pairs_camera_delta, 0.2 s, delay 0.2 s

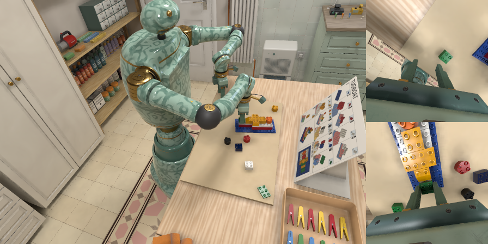R 296 -17 1096, 13 72 68, -16 69 -70, 30. L 215 -159 1229, 12 73 68, 13 66 -74, 46. Base. Camera 834, -13 -72 -68

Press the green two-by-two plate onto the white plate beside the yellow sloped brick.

R: position x=+1 y=+4 z=+4 rotation rx=+0.0 ry=+0.1 rz=-0.1 grip=-10 | base forward=+0 left=+0 turn_left=+0.0
